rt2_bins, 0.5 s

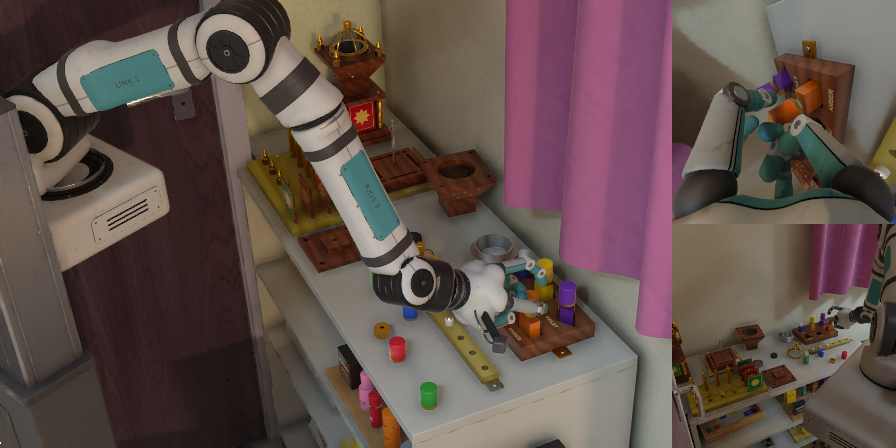R 484 -539 85, 81 -26 -53, 13 96 -26, 30, tips 0 -26 147, -22 7 87, -9 -14 111, -16 21 146, -39 -13 146. Base. Camera -594 -1286 1115, 57 61 -55, 69 -72 -8

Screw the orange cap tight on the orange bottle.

0 128 125 128 128 128 226 203 128 128 128 128 128 128 128 128 128 128 128 128 128 128 128 128 128 128
